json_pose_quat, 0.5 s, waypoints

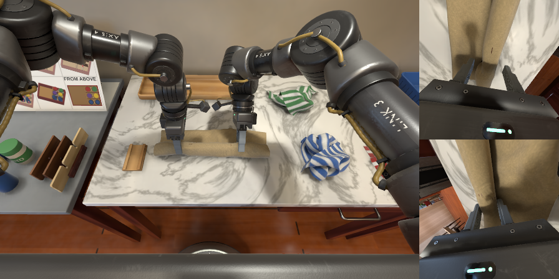R 483 -104 851, -61 0 -79, 79 0 -61, 35. L 483 98 874, -11 1 -99, -99 0 11, 64. Base. Head 0 54. Camera 123 0 1391, 58 0 -81, 0 -100 0
{"right": {"position": [0.483, -0.104, 0.851], "rotation": [0.228, -0.671, -0.668, 0.227], "gripper": 0.035}, "left": {"position": [0.483, 0.098, 0.874], "rotation": [0.035, 0.706, -0.706, -0.041], "gripper": 0.064}, "base": [0.000, 0.000, 0.000], "head": [0.001, 0.950]}

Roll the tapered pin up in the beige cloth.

{"right": {"position": [0.482, -0.105, 0.852], "gripper": 0.032}, "left": {"position": [0.474, 0.098, 0.875], "rotation": [-0.086, 0.702, -0.701, 0.086]}, "head": [0.004, 0.950]}
